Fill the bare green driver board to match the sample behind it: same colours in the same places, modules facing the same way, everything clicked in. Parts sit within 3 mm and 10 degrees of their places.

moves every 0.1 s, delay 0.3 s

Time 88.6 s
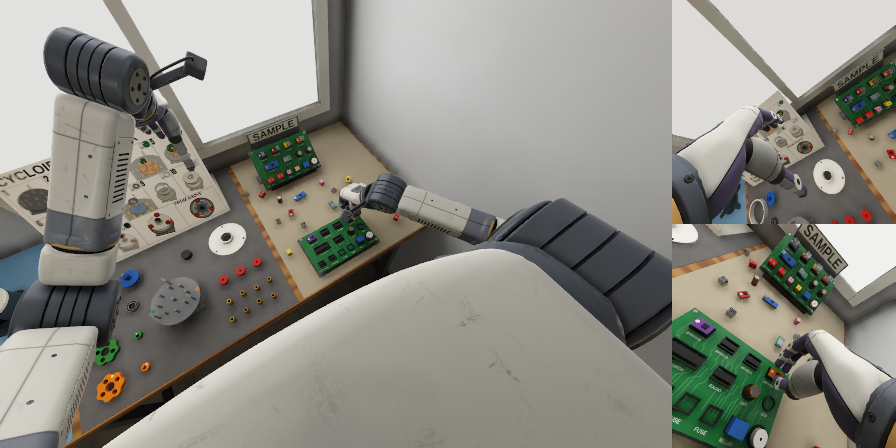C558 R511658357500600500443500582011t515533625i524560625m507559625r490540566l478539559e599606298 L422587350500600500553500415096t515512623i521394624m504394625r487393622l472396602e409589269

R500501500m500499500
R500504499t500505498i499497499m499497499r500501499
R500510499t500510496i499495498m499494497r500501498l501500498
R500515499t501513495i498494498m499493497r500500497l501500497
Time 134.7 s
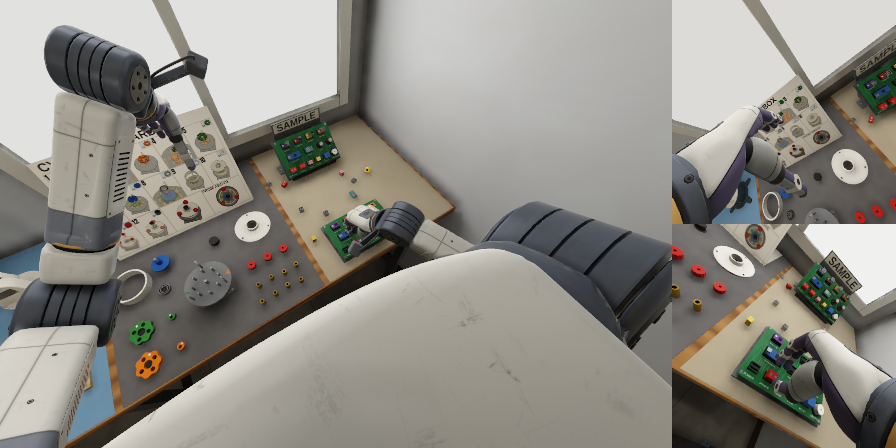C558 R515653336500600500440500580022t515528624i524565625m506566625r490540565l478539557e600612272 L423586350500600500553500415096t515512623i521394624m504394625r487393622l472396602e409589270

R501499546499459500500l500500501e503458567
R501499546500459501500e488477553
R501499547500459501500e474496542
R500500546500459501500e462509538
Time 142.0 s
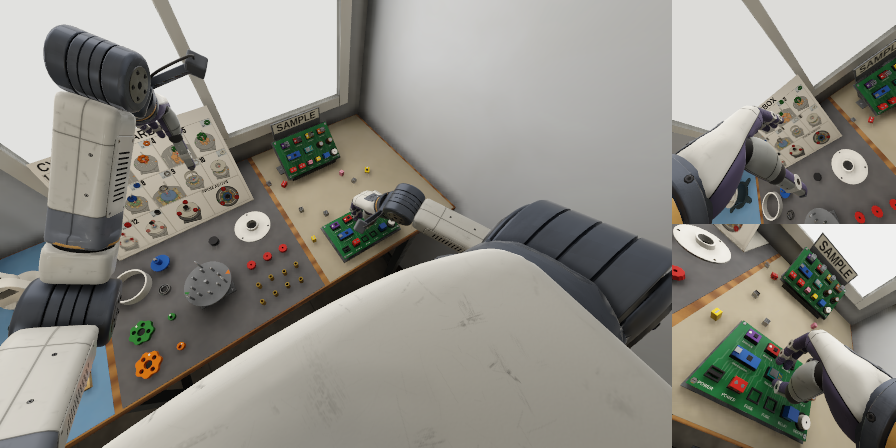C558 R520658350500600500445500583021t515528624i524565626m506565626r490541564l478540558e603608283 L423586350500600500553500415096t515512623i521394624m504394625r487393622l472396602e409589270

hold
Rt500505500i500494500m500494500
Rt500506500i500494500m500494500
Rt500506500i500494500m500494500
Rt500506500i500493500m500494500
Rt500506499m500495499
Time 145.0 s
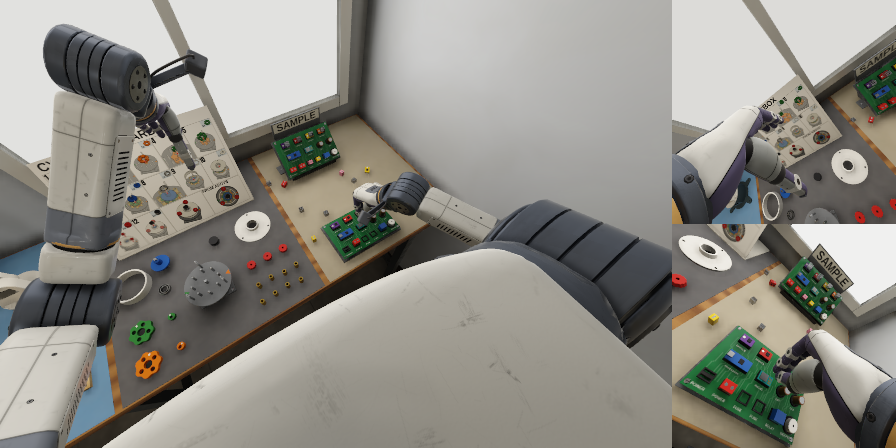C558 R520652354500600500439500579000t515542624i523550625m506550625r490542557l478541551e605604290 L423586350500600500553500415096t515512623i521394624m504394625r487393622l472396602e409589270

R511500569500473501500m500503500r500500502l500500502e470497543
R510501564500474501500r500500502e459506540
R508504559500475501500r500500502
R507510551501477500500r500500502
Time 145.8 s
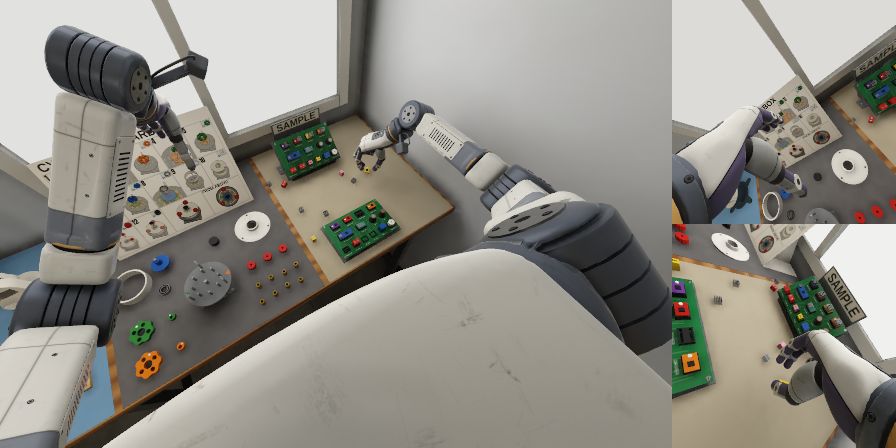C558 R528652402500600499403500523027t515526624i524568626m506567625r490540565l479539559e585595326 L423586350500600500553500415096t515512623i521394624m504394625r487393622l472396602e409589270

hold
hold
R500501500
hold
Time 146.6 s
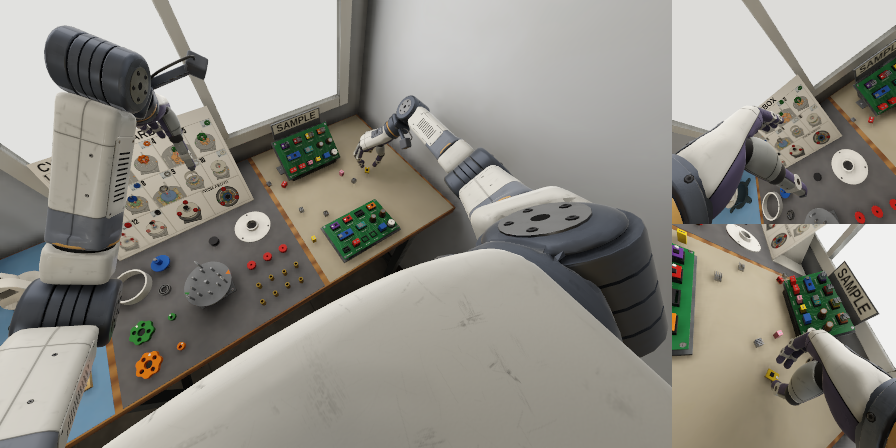C558 R529659410500600500401500510027t515526624i524568626m506567625r490540566l479539559e572594334 L423586350500600500553500415096t515512623i521394624m504394625r487393622l472396602e409589270

R500518500
R500514500500499500500
R500509500
R500505500t500504500i500494500m500495500
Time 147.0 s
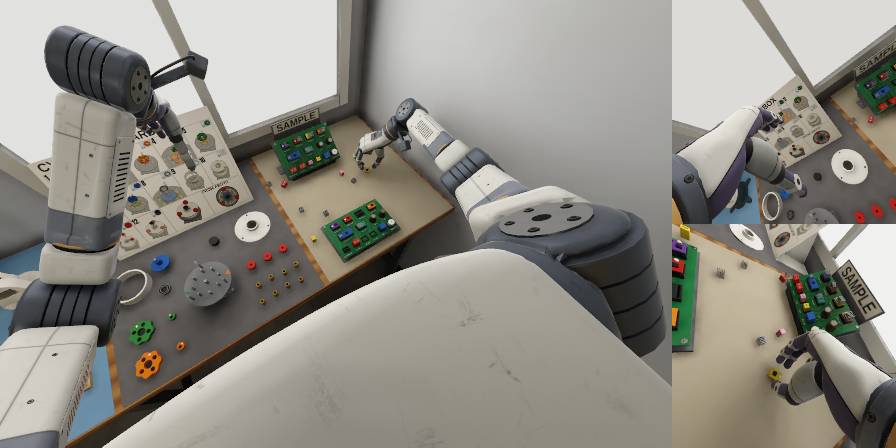C558 R529662410500600500400500508027t515526624i524568626m506567625r490540566l479539559e568594335 L423586350500600500553500415096t515512623i521394624m504394625r487393622l472396602e409589270

hold
Rt500504500i500494500m500495500
Rt500504501i500493500m500495500
Ri500493500m500495500
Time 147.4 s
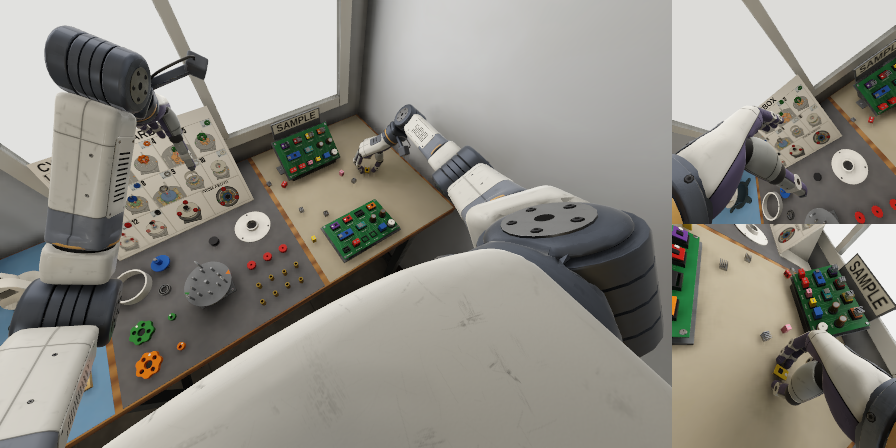C558 R529666410500600500400500507025t515527624i524566626m506566625r490540566l479539559e565594336 L423586350500600500553500415096t515512623i521394624m504394625r487393622l472396602e409589270

Rt500505500i499492499m500494500
R501501500t500504499i499496499m500498499
Rt501509497i499496498m500497498r500500498l500500498
R501500500r500500497
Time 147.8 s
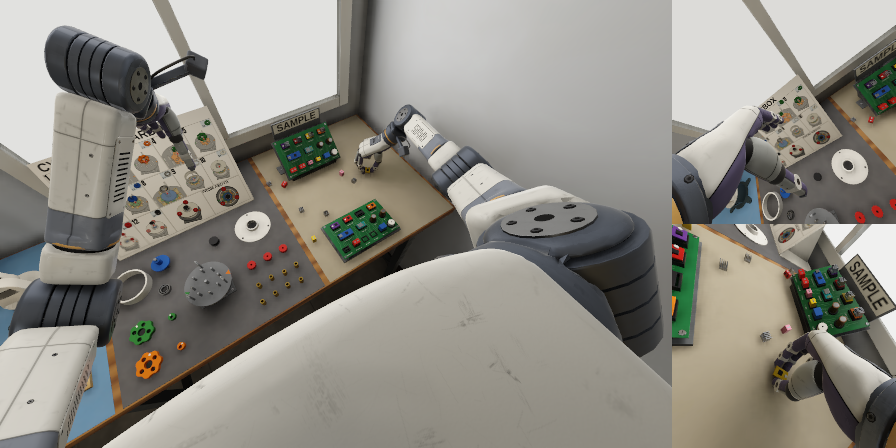C558 R529666410500600500400500507015t515530625i525560627m506560626r490540566l479539559e565594336 L423586350500600500553500415096t515512623i521394624m504394625r487393622l472396602e409589270

R500493500t501509497l501500497
R500483500r500500497
R499472499500497500500t501508498r500500497l501501498
R499466495500493500500r500500497l500500498
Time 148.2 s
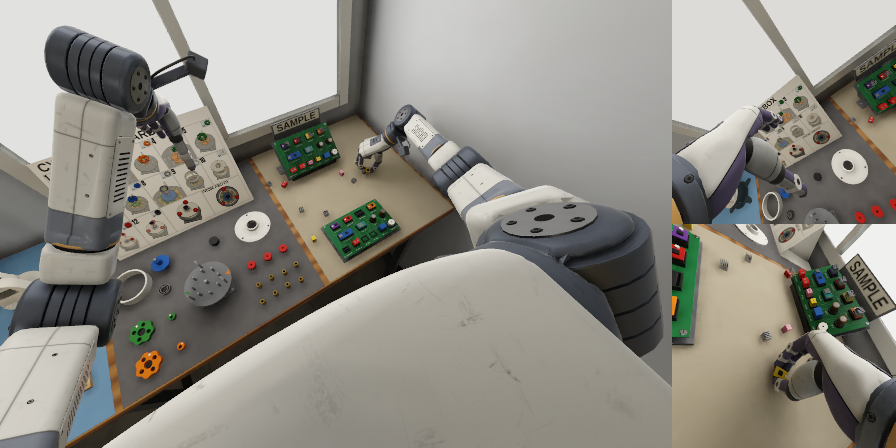C558 R529666410500600500400500507013t515531625i524559626m507559626r490540565l479539558e566594336 L423586350500600500553500415096t515512623i521394624m504394625r487393622l472396602e409589270

R497468488500484500500
R496476481499475500500r500501498l500500498
R495487474499467500500
R494495470499461500500
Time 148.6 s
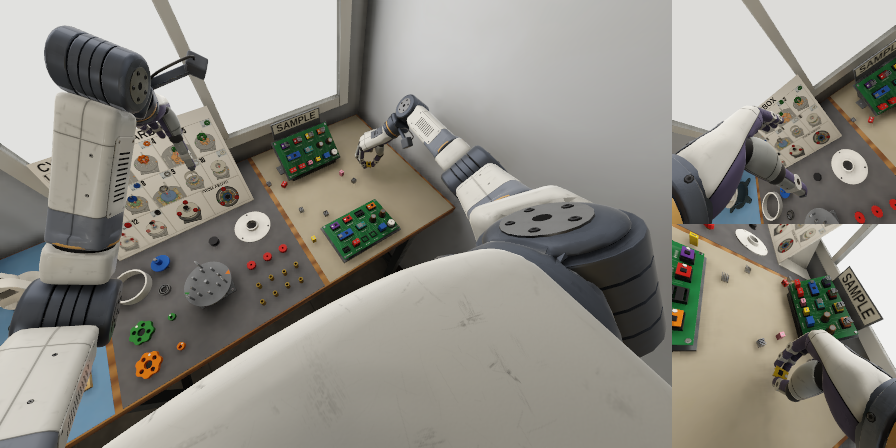C558 R529659410500600500400500504013t515531624i524559626m507560626r490540561l479540555e571593335 L423586350500600500553500415096t515512623i521394624m504394625r487393622l472396602e409589270

R493500467499458500500r499501498l500501499
R493500468499457500500
R493500467499457500500
R493500467499457500500e494499503
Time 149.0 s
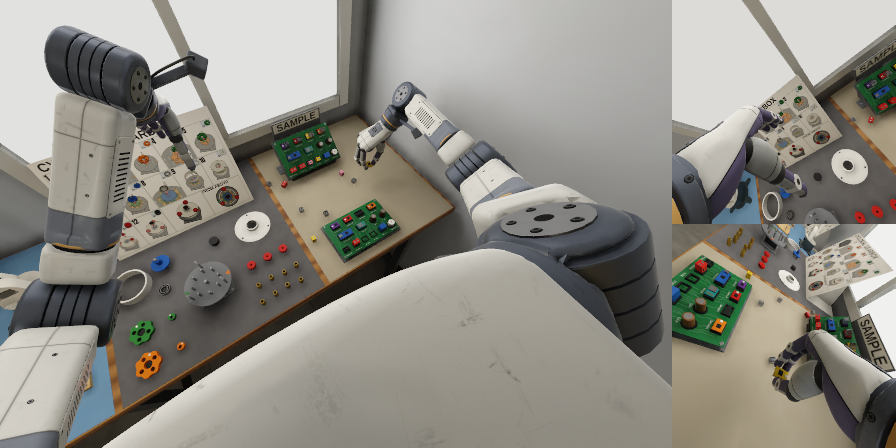C558 R527650400500600500408501462013t515531624i524559626m507560626r490541559l479540553e571591336 L423586350500600500553500415096t515512623i521394624m504394625r487393622l472396602e409589270

R493500467499457500500e496500502
R493500468499457500500e500494504
R492500468499457500500e502487507
R493501467499457500500e505480509
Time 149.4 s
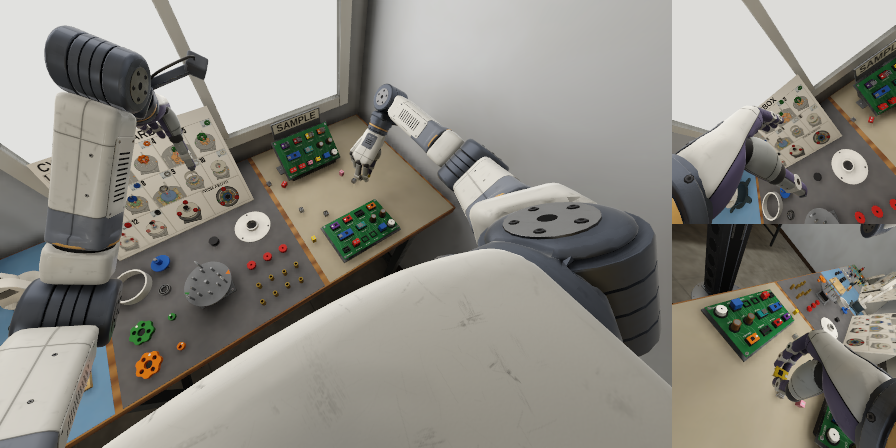C558 R524650387500600501444501417013t515531624i524559626m507560626r490542557l478541552e568591338 L423586350500600500553500415096t515512623i521394624m504394625r487393622l472396602e409589270

R494504467499458500500e503481509
R494508468499459500500e500486507
R495514472499464500500e495496504
R496519479499473500500
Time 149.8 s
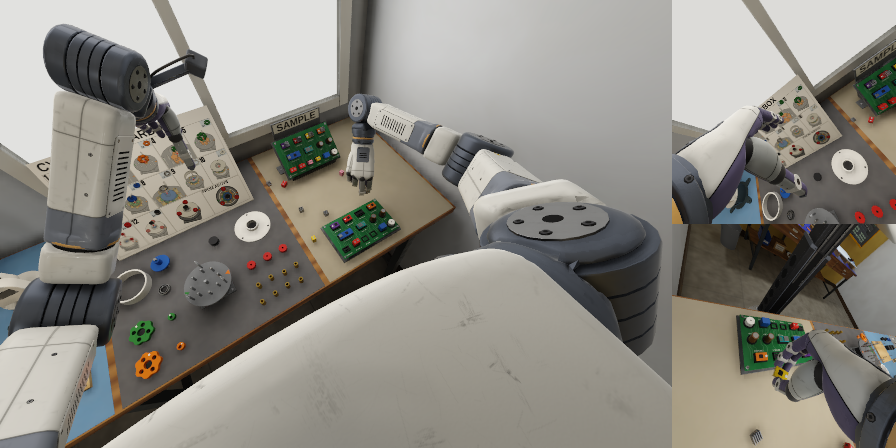C558 R522650376500600501492501400013t515531624i524559626m507560626r490542557l478541552e569586340 L423586350500600500553500415096t515512623i521394624m504394625r487393622l472396602e409589270

R497520487499484500500
R498516494499492500500
R500508499
R500503500
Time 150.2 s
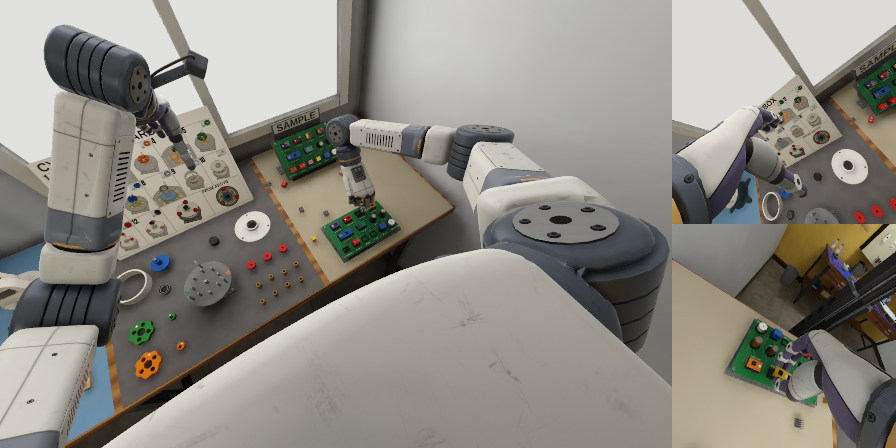C558 R520655363500600500547500412013t515531624i524559626m507560626r490542557l478541552e568584341 L423586350500600500553500415096t515512623i521394624m504394625r487393622l472396602e409589270

hold
hold
hold
hold
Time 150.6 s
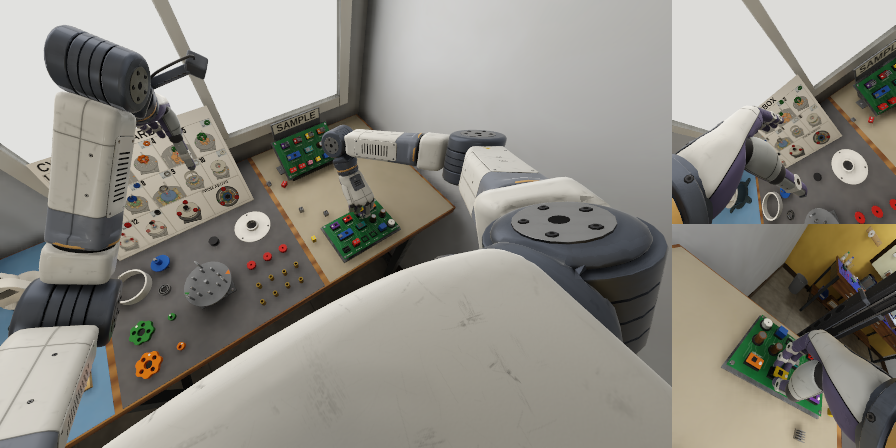C558 R519659362500600500553500415013t515531624i524559626m507560626r490542557l478541552e567586341 L423586350500600500553500415096t515512623i521394624m504394625r487393622l472396602e409589270

hold
R499500500
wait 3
R501501499500502500500t502508498m499496498r500501500l500501500
R502503498500503500500
R502504499
R501504500500501500500
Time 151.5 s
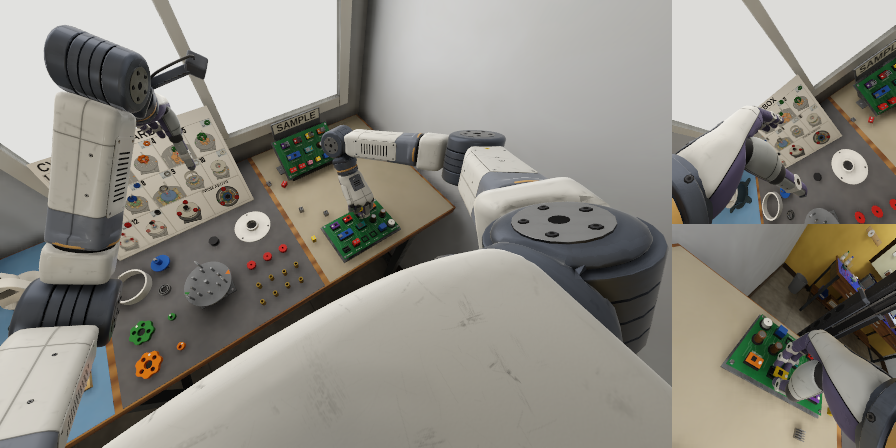C558 R519659362500600500553500415013t515531624i524559626m507560626r490542557l478541552e566586341 L423586350500600500553500415096t515512623i521394624m504394625r487393622l472396602e409589270

R500503500
R500503499t501506499i499497499m500498499
Rt500502500i500499500m500499500
Rt500499500i500501500m500501500
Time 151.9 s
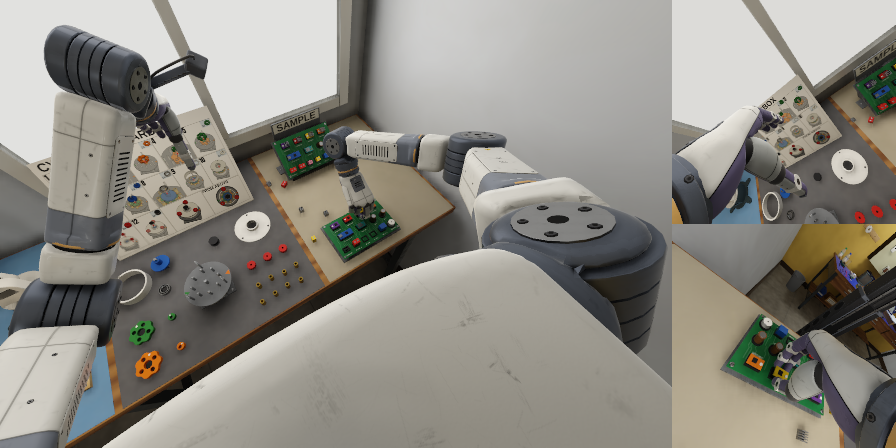C558 R520661361500600500550500414013t516531624i524559626m506559625r490542558l478542552e567586341 L423586350500600500553500415096t515512623i521394624m504394625r487393622l472396602e409589270

Rt500497500i500504500m500503500
Rt500497500i500505500m500504500
hold
Rt500500499i500504500m500503500r500500502l500499502
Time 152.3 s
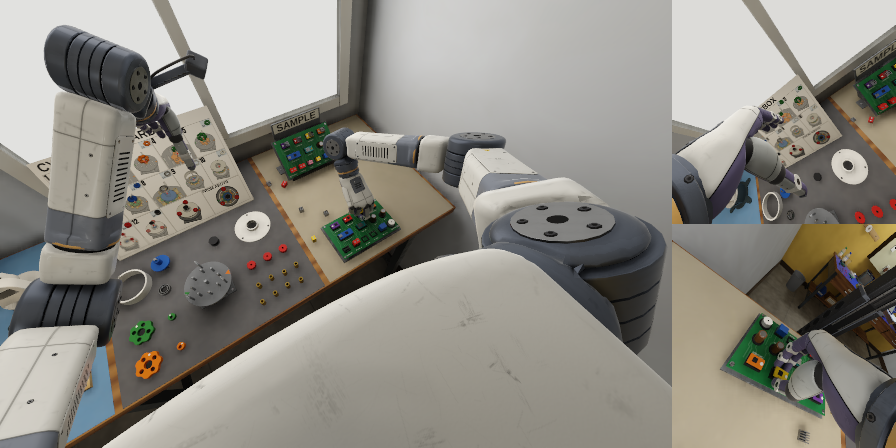C558 R520661361500600500550500414015t515530625i524559626m506560625r490542558l478542552e567587340 L423586350500600500553500415096t515512623i521394624m504394625r487393622l472396602e409589270

Rr500500503l501498503
R500499501t500501500i499501500r500498506l500499502
R500493501l501498503
R500487500r500500502l501498503
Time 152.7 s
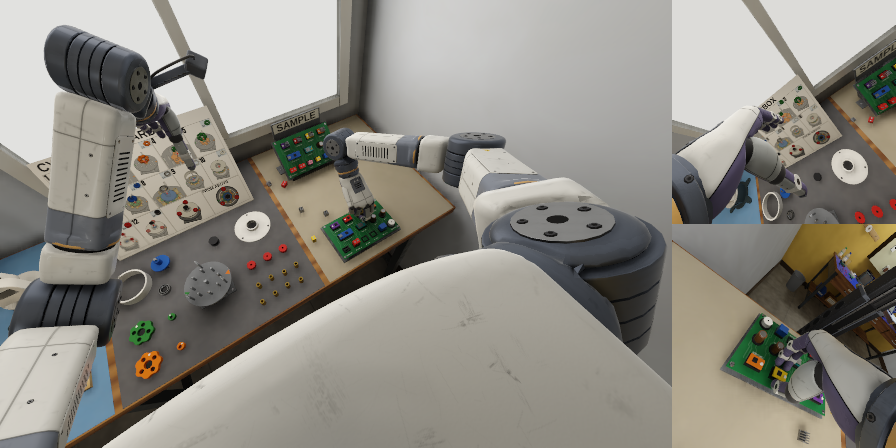C558 R520661361500600500550500414022t515527625i524564626m506564625r490542558l478541553e567587340 L423586350500600500553500415096t515512623i521394624m504394625r487393622l472396602e409589270

R500489500t500501500r500500502l501499503
Rr500500502
hold
Rl500501501
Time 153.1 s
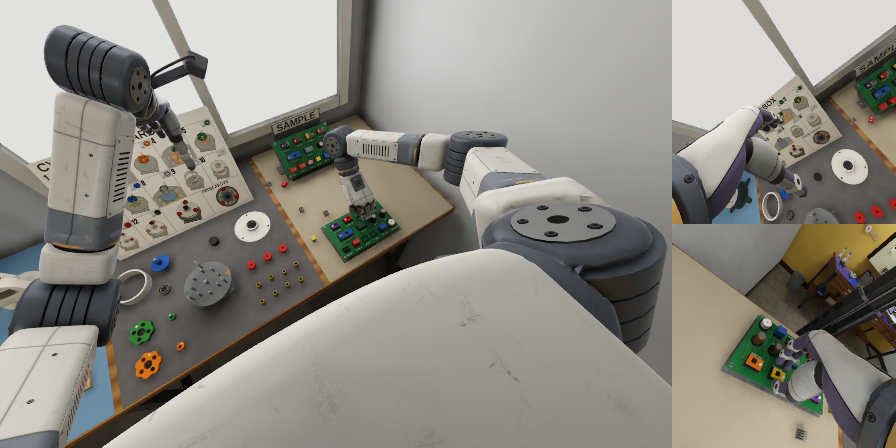C558 R520659361500600500550500414022t515528625i523565626m506565625r490541564l479538557e568586341 L423586350500600500553500415096t515512623i521394624m504394625r487393622l472396602e409589270

hold
Rt500505500i500493499m500495500
hold
Rt500505500i500494500m500495500
Rt500505500i500496500m500495500
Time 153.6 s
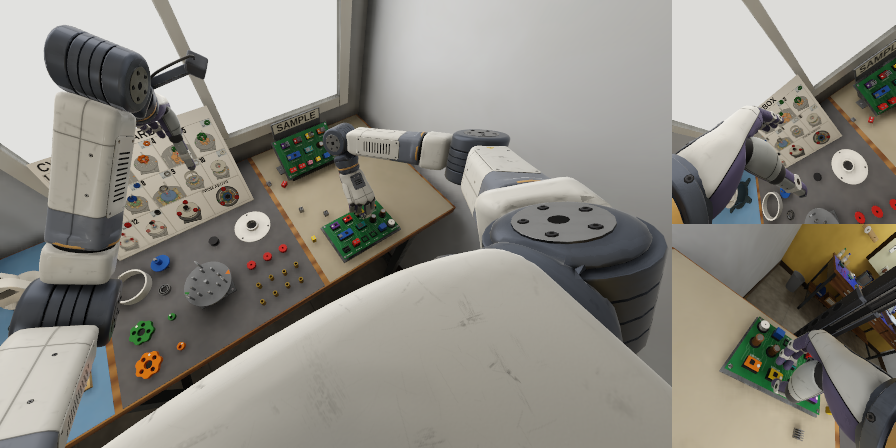C558 R520658361500600500550500414021t515529625i523565626m506565625r490541566l479539559e568585341 L423586350500600500553500415096t515512623i521394624m504394625r487393622l472396602e409589270

Rt500505500i500495500m500495500
Rt500505500i500494500m500495500
Rt500505500i500495500m500495500
Rt499505500i500496500m500495500
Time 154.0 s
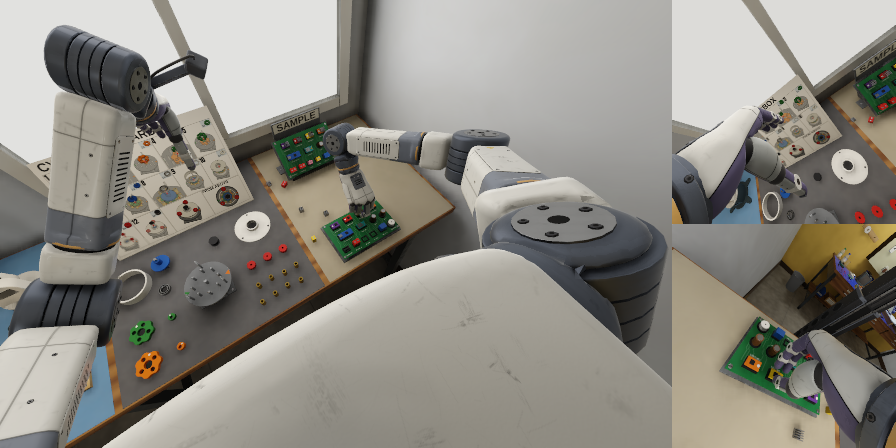C558 R520658361500600500550500414007t515535625i523557625m506558625r490541566l479539559e568585341 L423586350500600500553500415096t515512623i521394624m504394625r487393622l472396602e409589270

R499502500t500504499i500497499m500498499
R498504501t500509497i499495498m500496498r500500498l500500499
R498509501t501513495i498493497m500494497r500500497l501500497
R499515501t500505498i499497499m500498499
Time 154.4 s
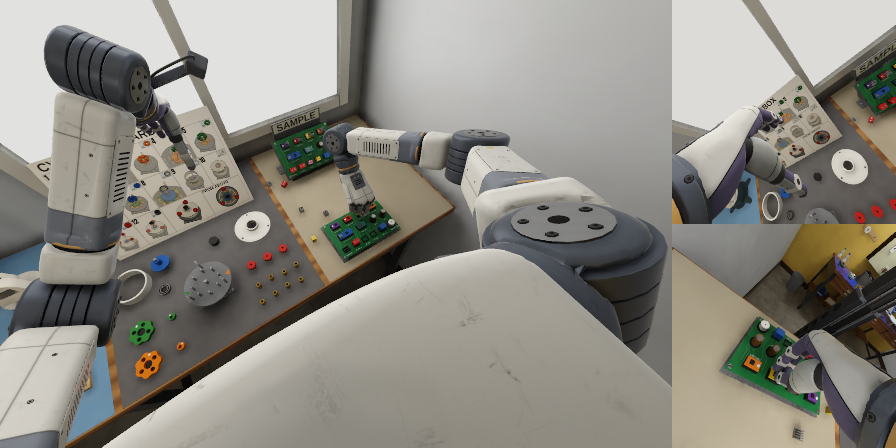C558 R520658361500600500550500414000t515541625i524552626m506552626r490541566l479539559e568585341 L423586350500600500553500415096t515512623i521394624m504394625r487393622l472396602e409589270

R500516500t501505498m500498499r500500497l501500498
Rt501510496i499495498m499496499r500500497l500500498
R500515500500500500500t502512496i498494498m499495499l500500498
Rr500500497l500501498
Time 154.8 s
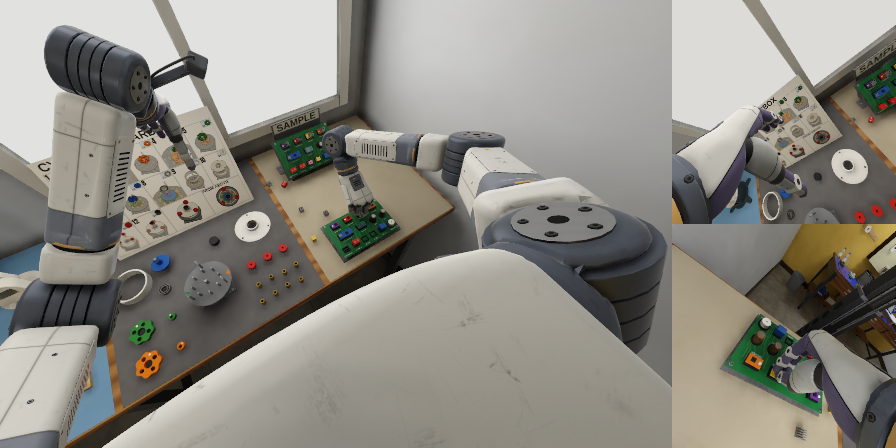C558 R519660362500600500550500414000t515543624i523550625m506550624r490541563l479539556e566586342 L423586350500600500553500415096t515512623i521394624m504394625r487393622l472396602e409589271

Rl501501498
R500514500r500501497l500501498
R499510500
R499504501
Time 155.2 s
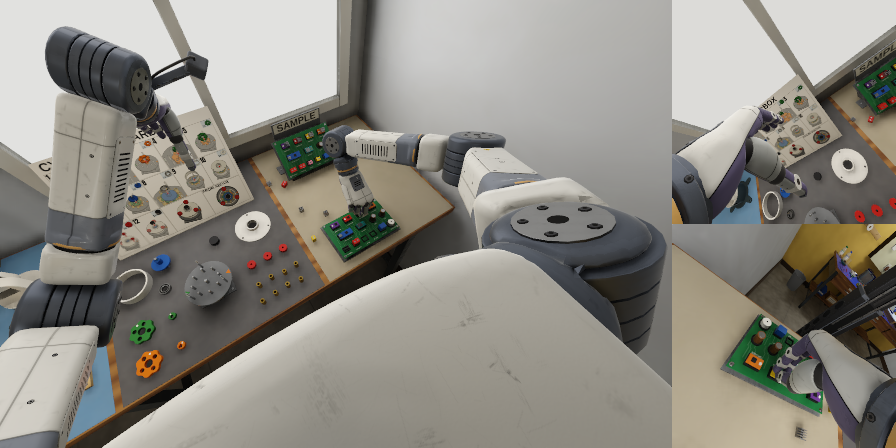C558 R519660363500600501550501413000t515543624i523549625m506550623r490541559l479540554e566586342 L423586350500600500553500415096t515512623i521394624m504394625r487393622l472396602e409589271

R499498501r500501499l500501499
R499493501
R499489500r500501499l500501499e503492503
R500487499r499501499e503488505
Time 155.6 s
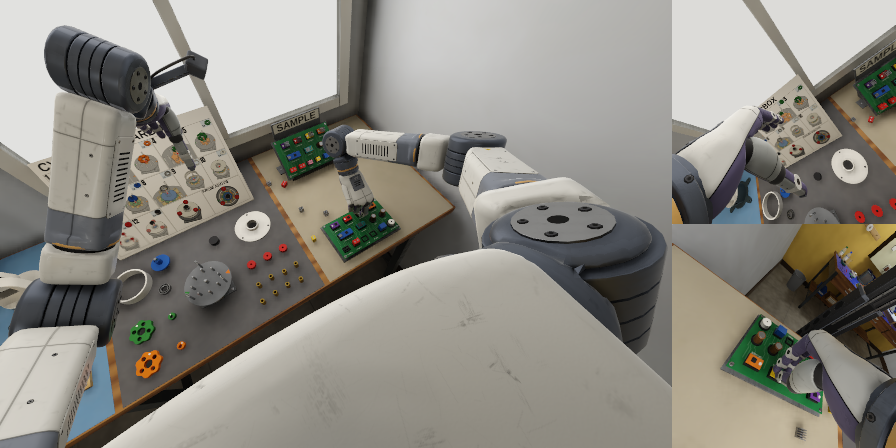C558 R519659362500600500550500414000t515543624i523550625m506550624r490541557l478541552e567586341 L423586350500600500553500415096t515512623i521394624m504394625r487393622l472396602e409589270

R500484499e503486506
R501482500e505487504
R500484501e504489504
R500488500e503491503
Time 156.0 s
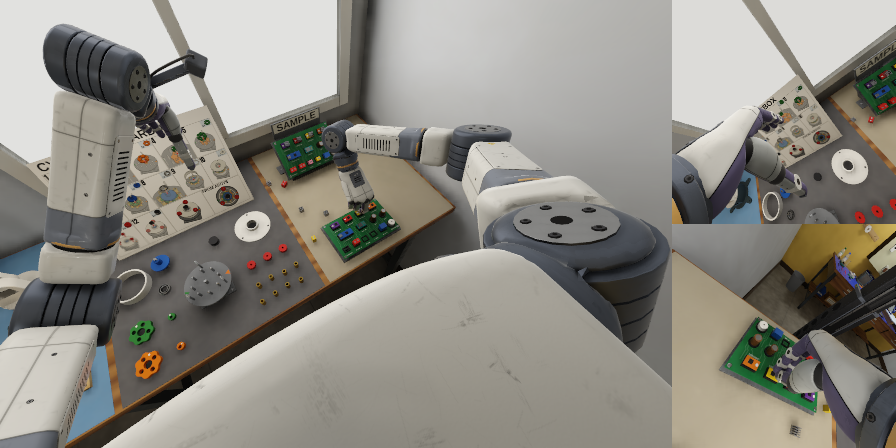C558 R519656362500600500550500414000t515543624i523550625m506550625r490542556l478542551e568583342 L423586350500600500553500415096t515512623i521394624m504394625r487393622l472396602e409589270

R500493500
Rt501504499i500498499m500499500r500501499l500500499
Rt501503499m501500500r500500501l501499501
Rt500503499i500499500r500499502l501499502
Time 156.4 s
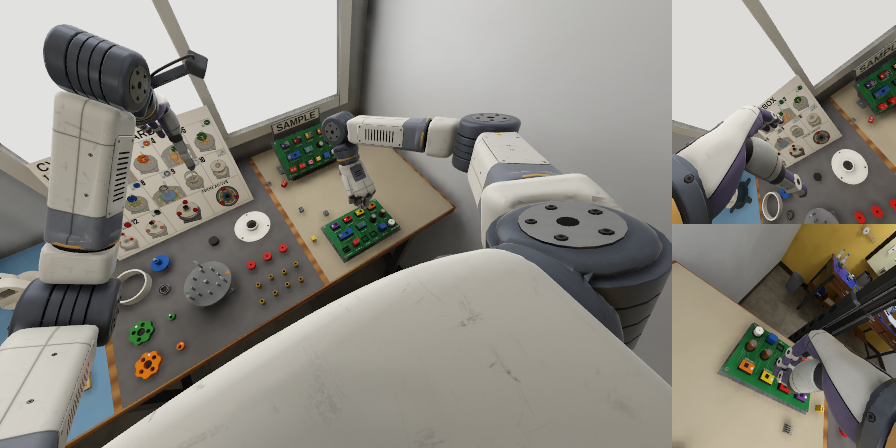C558 R519649362500600500550500413000t515543624i523550625m506550625r489543556l478542551e569579343 L423586350500600500553500415096t515512623i521394624m504394625r487393622l472396602e409589270

Rm500499499r500499503l501499503
Rt500502499i500501500
Rt499490502i501513503m499494493r500500502
Rt500475504i500532504m499487475r500500502l501500501
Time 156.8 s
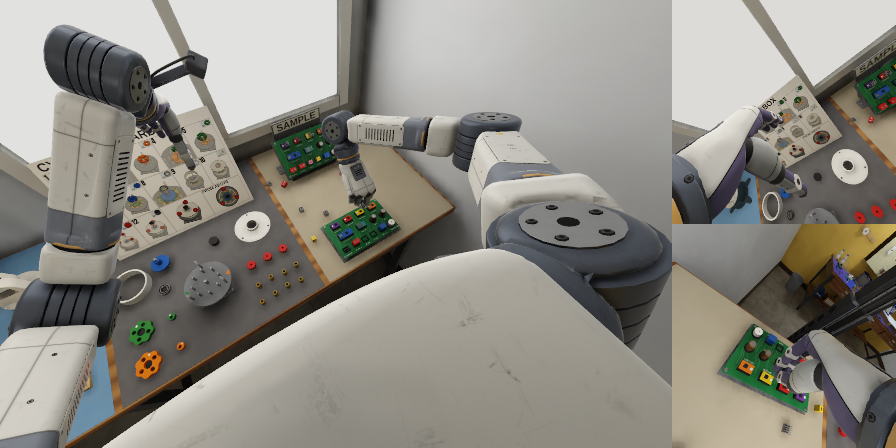C558 R519649362500600500550500413000t515542624i524551626m507551625r490542557l478541552e570578343 L423586350500600500553500415096t515512623i521394624m504394625r487393622l472396602e409589270

Rt498461502i494546500m500490459l500500502
Rt501462498i493536497m501500461r500497504
Rt501473496i495521496m501504479r500498504l501498503
Rt501483496i496514496r500499504l501498504
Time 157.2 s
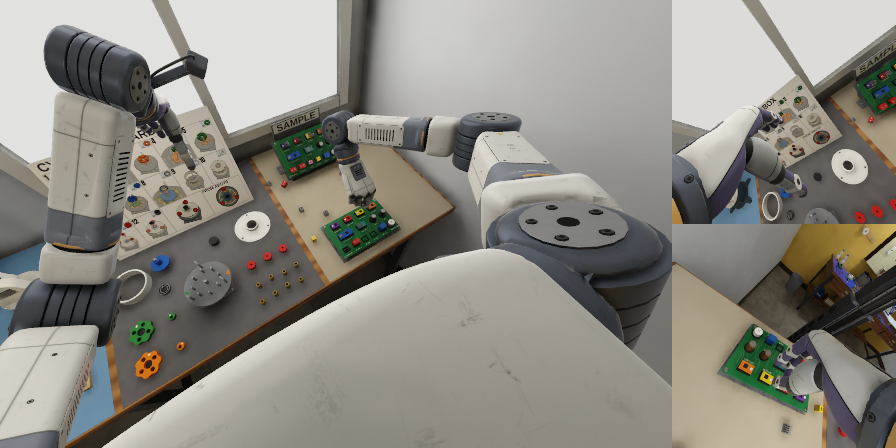C558 R519649362500600500550500413015t514525628i524572629m505539607r490542560l479541554e570578343 L423586350500600500553500415096t515512623i521394624m504394625r487393622l472396602e409589270

Rm500502497r500500502
Rr500500502
hold
Rt500499500
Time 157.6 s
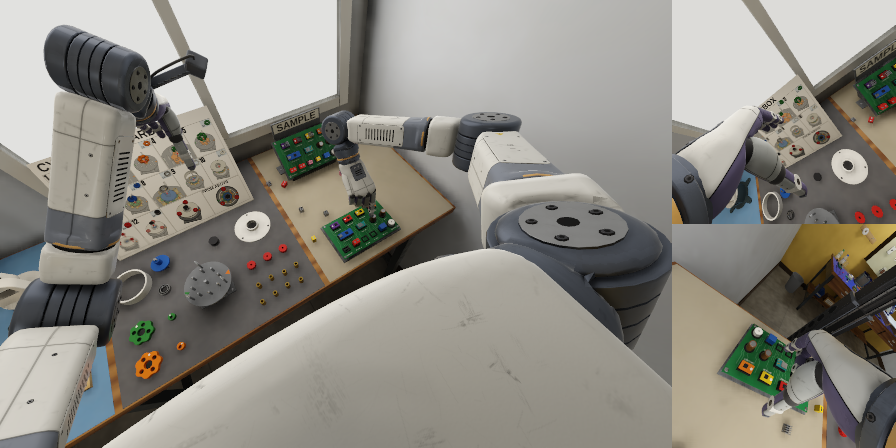C558 R519649362500600500550500413065t515491624i517601625m506542577r490540565l479539558e570578343 L423586350500600500553500415096t515512623i521394624m504394625r487393622l472396602e409589270

hold
hold
R498500500500503500500t500513501i499488501
R496500500500507500500t500514501
R492500501500513500500t500513501i500487500
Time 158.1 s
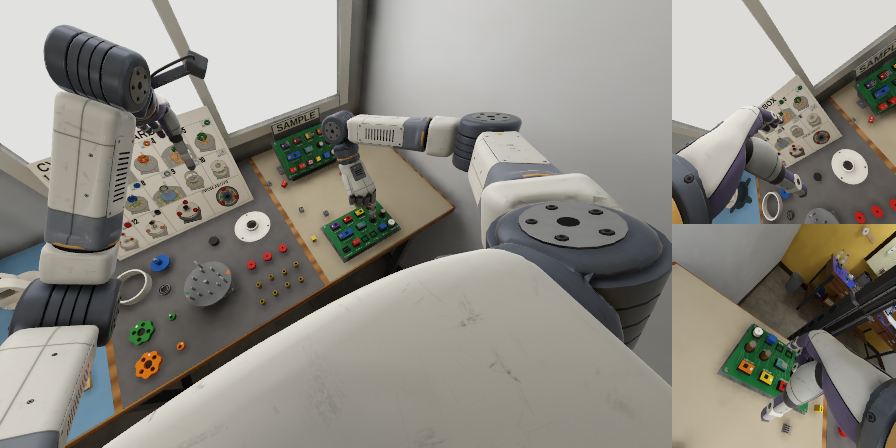C558 R519649362500600500550500413072t515488623i515605624m506544575r490540566l479539559e570578343 L423586350500600500553500415096t515512623i521394624m504394625r487393622l472396602e409589270

R489500501500518500500i500488500
R487500501500522500500i500487500
R486500501500525500500t500502498i500487500
R485500501500526500500t500509499i500488500
